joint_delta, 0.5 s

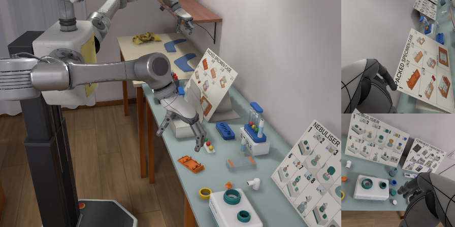R joints 66 111 -62 130 85 -65 58, 496 -478 384, -17 5 -98, 95 -26 -17, 104, tips 9 -10 133, 25 112 135, 6 113 135, -11 113 131. L joints 56 102 -64 64 143 -65 -67, 519 739 343, 9 1 -100, -82 57 -7, 30, tips 14 -19 122, 16 -82 123, 7 -47 80, -11 -44 71. Torso joints 793. Base. Camera 500 -1386 965, -3 88 -48, 100 3 0

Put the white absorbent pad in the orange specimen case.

R500500500500501500500500t500500500i500500500m500500500r500500500 L435436435478523662537501t500500500i500500500m499500500r500500500 B500500500
